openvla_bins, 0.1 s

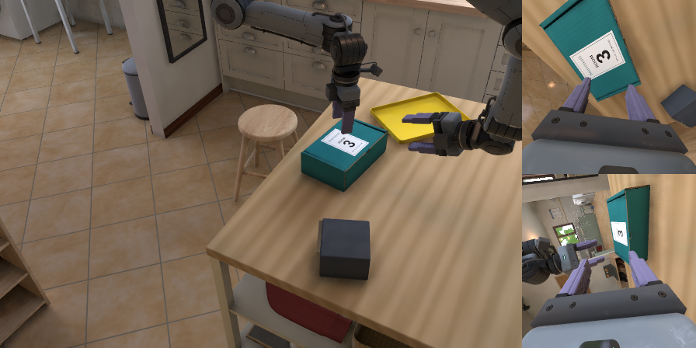R 378 -103 1202, -69 -9 72, 32 85 42, 69. L 217 -141 1283, 5 75 66, 20 64 -74, 63. Base. Camera 904, -7 -76 -64

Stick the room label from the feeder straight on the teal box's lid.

129 127 126 128 128 128 254 121 124 120 128 128 128 255 128 128 128
